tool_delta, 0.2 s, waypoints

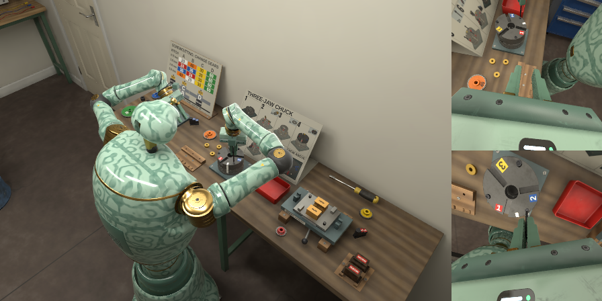R -1 1051 1043, -1 100 0, 98 1 -17, 5. L -231 981 1196, 51 70 -50, -70 0 -72, 22. Base. Camera 1212, -2 71 71, 100 3 0

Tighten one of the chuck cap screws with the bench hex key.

R500500500500500442496 L500500500 B500500500
